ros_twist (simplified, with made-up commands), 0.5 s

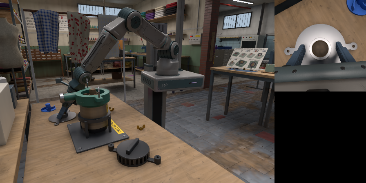R 228 -653 24, -11 -51 -85, -98 20 1, 74. Base. Camera 1102 -508 355, -93 26 -27, 28 96 -1

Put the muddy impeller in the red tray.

twist: {linear: {x: 0.021, y: 0.018, z: 0.097}, angular: {x: 0.02, y: 0.01, z: 0.11}}
gripper: {position: 0.074}
cmd_vel: {linear: {x: 0.000, y: 0.000}, angular: {z: 0.000}}
